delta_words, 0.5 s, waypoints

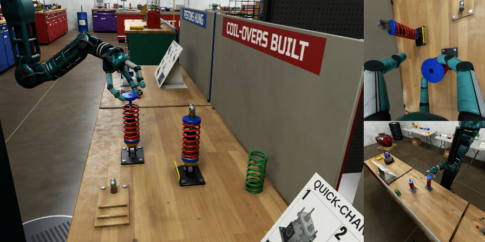R -163 305 1016, 52 81 -28, -69 59 42, 72, tips 0 -52 152, 35 20 155, -35 20 155. Base. Camera 566, 1 38 93, 100 -3 0

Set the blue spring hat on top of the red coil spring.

R down 12 away 2 tipnear 1 tipright 1 close 15t500500500i491495498m509495499 B500500500
